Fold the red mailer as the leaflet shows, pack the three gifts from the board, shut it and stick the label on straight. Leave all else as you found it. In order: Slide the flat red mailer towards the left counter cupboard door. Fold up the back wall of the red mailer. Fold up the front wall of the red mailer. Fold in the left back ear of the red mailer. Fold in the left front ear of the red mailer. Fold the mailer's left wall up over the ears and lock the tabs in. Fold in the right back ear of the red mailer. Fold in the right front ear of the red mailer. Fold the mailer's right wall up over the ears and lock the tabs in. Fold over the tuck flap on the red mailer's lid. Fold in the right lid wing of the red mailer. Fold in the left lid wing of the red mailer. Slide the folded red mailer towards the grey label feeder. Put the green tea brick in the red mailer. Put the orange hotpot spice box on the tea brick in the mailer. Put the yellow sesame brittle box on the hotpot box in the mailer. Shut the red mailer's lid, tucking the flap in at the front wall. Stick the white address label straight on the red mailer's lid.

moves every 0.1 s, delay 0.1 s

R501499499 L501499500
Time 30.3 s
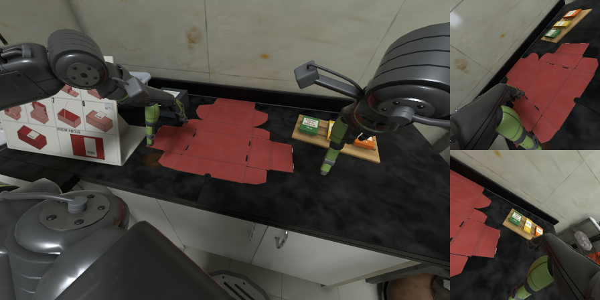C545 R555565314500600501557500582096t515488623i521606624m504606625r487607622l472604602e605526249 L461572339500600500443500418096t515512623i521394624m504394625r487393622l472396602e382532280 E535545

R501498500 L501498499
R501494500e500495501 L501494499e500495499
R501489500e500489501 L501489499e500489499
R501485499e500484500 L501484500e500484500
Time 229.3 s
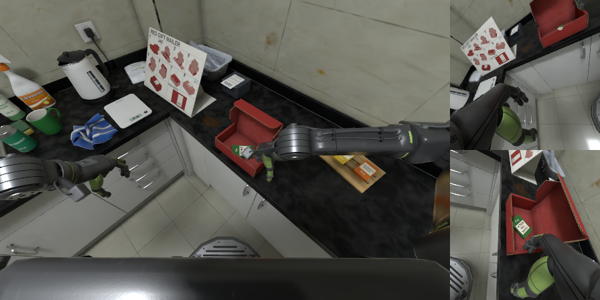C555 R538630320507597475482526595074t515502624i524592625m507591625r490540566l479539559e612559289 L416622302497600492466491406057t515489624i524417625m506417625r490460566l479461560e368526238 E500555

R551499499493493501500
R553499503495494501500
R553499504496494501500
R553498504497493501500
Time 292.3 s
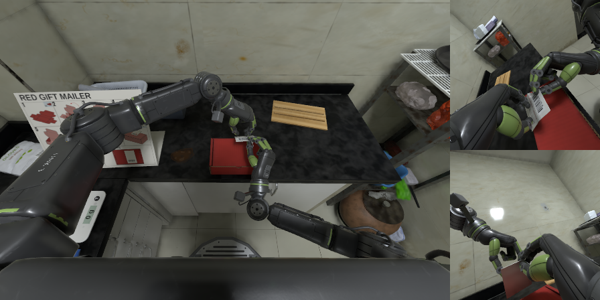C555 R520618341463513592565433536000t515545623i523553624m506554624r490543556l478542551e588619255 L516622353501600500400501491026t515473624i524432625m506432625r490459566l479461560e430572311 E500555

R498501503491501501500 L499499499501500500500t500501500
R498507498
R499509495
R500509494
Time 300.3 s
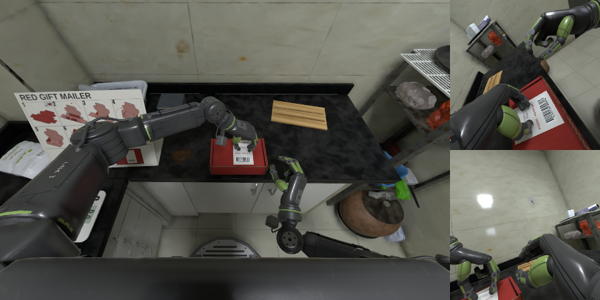C555 R542623321468523592568438539021t515528625i524564625m506564625r490540566l478539560e607609239 L516637345503600501400503492027t513472624i524431626m506431626r490459566l479461560e426579309 E500555

Lt503504501
L498504497t503504501
L498504496t503504501
L498504492t503504501
L498505487t503504501m501499500
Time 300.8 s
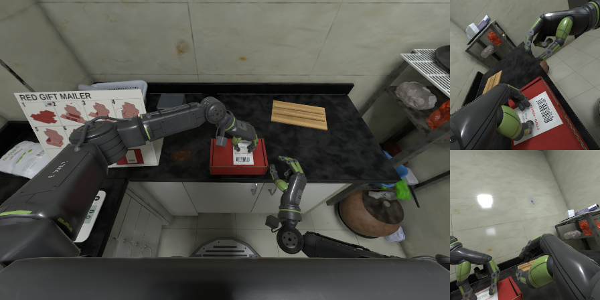C555 R542623321468523592568438539021t515528625i524564625m506564625r490540566l478539560e607609239 L516637344502600501400502492028t514474624i524431626m506431626r490459566l479461560e426579309 E500555

L498505484
L498505484t504504500
L498505484
L498505484m500501500
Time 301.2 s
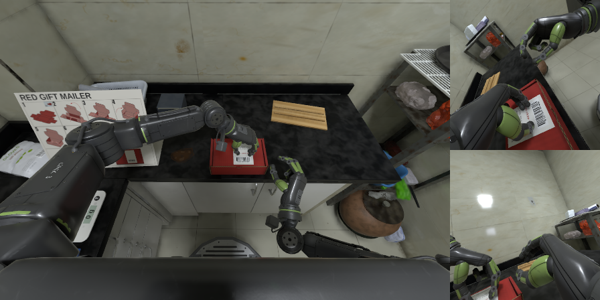C555 R542623321468523592568438539021t515528625i524564625m506564625r490540566l478539560e607609239 L516637339502600501400502492030t515476624i524431626m507430626r490459566l479461560e424579308 E500555

L498504484t503502501
L498504485t501496499i499503499m499503499
L498504489t501488498i499506499m499505498r500500497l500500498
Lt502482496i499509498m499508497l501500497
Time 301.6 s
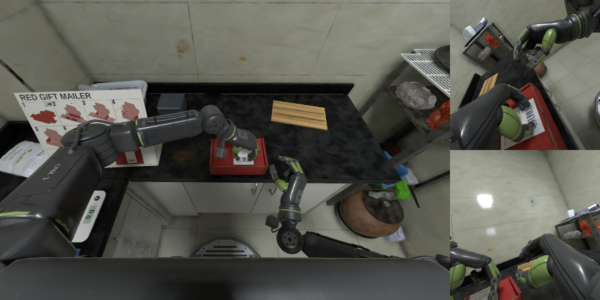C555 R542623321468523592568438539021t515528625i524564625m506564625r490540566l478539560e607609239 L516637334502600501400502492028t515475624i523433625m506433625r490459566l479461560e422580307 E500555

Lt501501501i500497501m500498501r500500501l501500500
L500502498500500500500t500508502i501494501r500500502l500500502
Li501491502l500500502
Lt499510502i501494501m501496501r500500501
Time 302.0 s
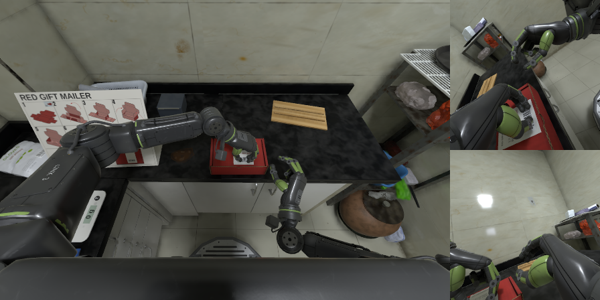C555 R542623321468523592568438539021t515528625i524564625m506564625r490540566l478539560e607609239 L516637333502600500400502492021t516469623i523433625m506434625r490460566l479461559e422580307 E500555

L498501498t499509502m501496501
L496490498t499509502i501497500
L492478497t499508501i500500499
L483475495t500501500i500502500m500501500e482486499
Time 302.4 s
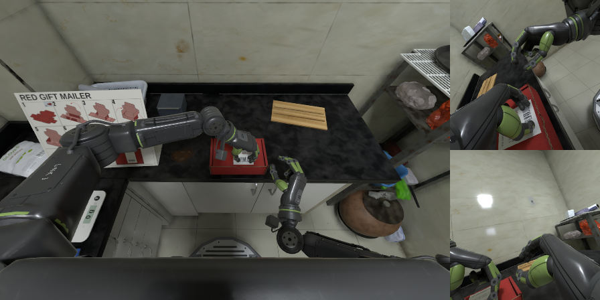C555 R542623321468523592568438539021t515528625i524564625m506564625r490540566l478539560e607609239 L515634333502600500400502492034t515478625i524429626m507430626r490460566l479461560e420578307 E500555

L472481493t500497499e473488494
L463485493t500496499e466489489
L457486493
L455485492t500498500
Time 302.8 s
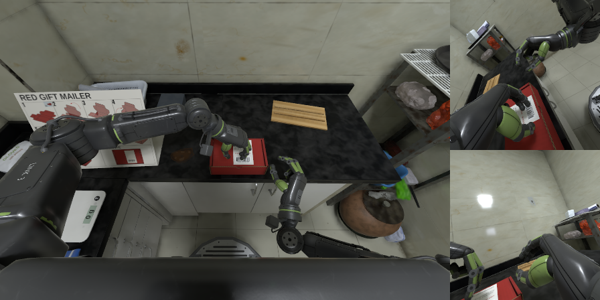C555 R542623321468523592568438539021t515528625i524564625m506564625r490540566l478539560e607609239 L503627331502600500400502492031t515476624i524431626m507431625r490460566l479461560e406573303 E500555

L456485492
L457486493
L457486493
L457486492
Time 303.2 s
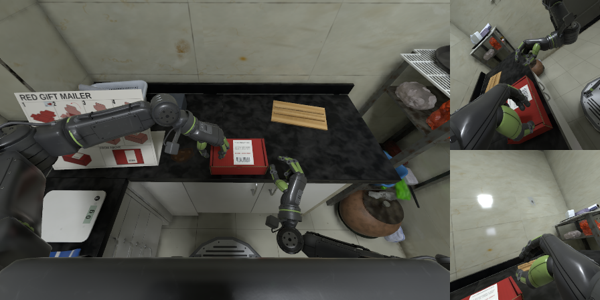C555 R542623321468523592568438539021t515528625i524564625m506564625r490540566l478539560e607609239 L484621328502600501400502492029t515475624i524431626m507431625r490460566l479461560e391569293 E500555

L457486492e470485473
L456486492
L460486493
L475491495
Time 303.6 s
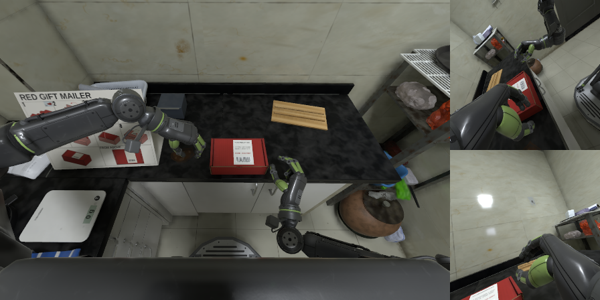C555 R542623321468523592568438539021t515528625i524564625m506564625r490540566l478539560e607609239 L465614325502600501400502491029t515475624i524431626m507431625r490460566l479461560e379563280 E500555

hold
hold
hold
hold
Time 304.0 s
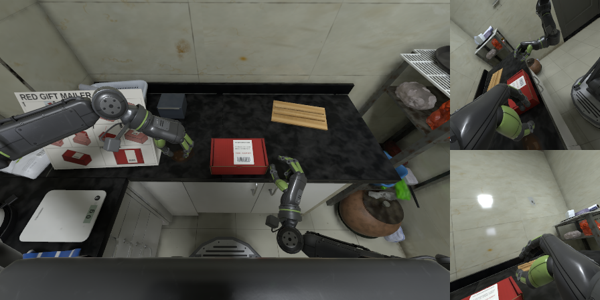C555 R542623321468523592568438539021t515528625i524564625m506564625r490540566l478539560e607609239 L461613324502600500400502492029t515475624i524431626m507431625r490460566l479461560e378563279 E500555

hold
hold
L501499499
hold
hold
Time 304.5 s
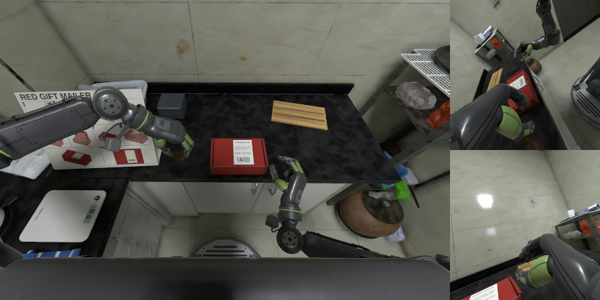C555 R542623321468523592568438539021t515528625i524564625m506564625r490540566l478539560e607609239 L461613324502600500400502491029t515475624i524431626m507431625r490460566l479461560e378563279 E500555

hold
R512493494t500490500i500511500m500511500
R523486490
R528483487i500508500
R528484487
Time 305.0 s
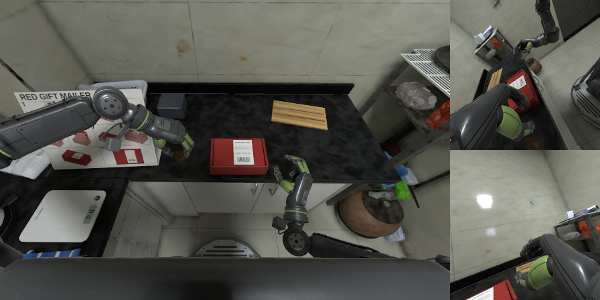C555 R548619318468523592568438539039t515520625i524574625m506574625r490540566l478539560e615601237 L461613324502600500400502492029t515475624i524431626m507431625r490460566l479461560e378563279 E500555

R527484488
R524485489
R515490493
hold
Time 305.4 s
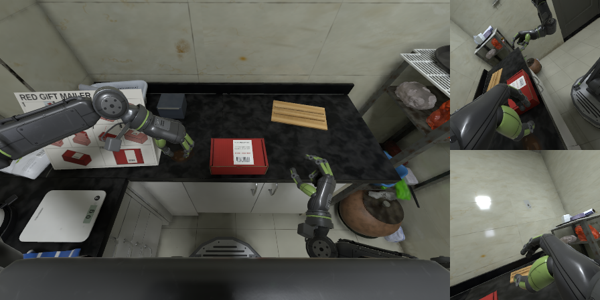C555 R559613313468523592568438539041t515519625i524575625m506575625r490540566l478539560e622590235 L461613324502600500400502492029t515475624i524431626m507431625r490460566l479461560e378563279 E500555

hold
hold
hold
hold
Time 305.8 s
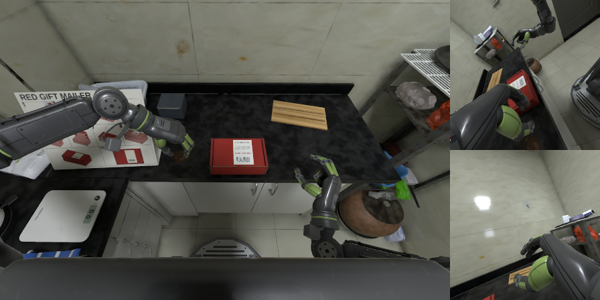C555 R559613313468523592568438539041t515519625i524575625m506575625r490540566l478539560e622590235 L461613324502600500400502492029t515475624i524431626m507431625r490460566l479461560e378563279 E500555

hold
hold
hold
hold
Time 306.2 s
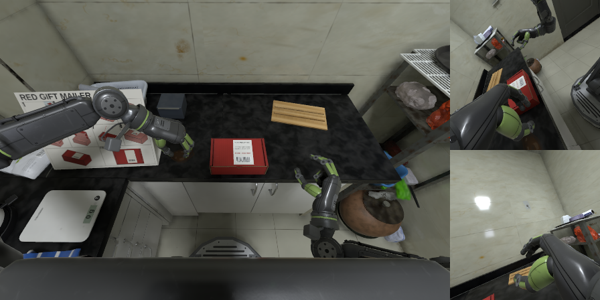C555 R559613313468523592568438539041t515519625i524575625m506575625r490540566l478539560e622590235 L461613324502600500400502492029t515475624i524431626m507431625r490460566l479461560e378563279 E500555

hold
hold
hold
hold
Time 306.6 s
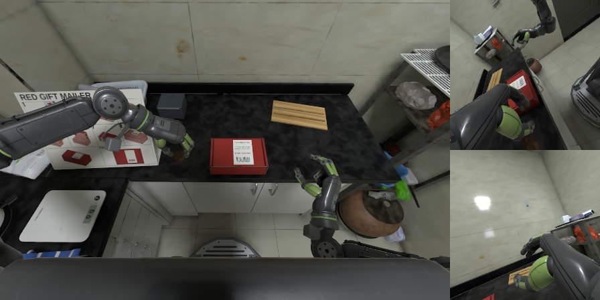C555 R559613313468523592568438539041t515519625i524575625m506575625r490540566l478539560e622590235 L461613324502600500400502492029t515475624i524431626m507431625r490460566l479461560e378563279 E500555

done
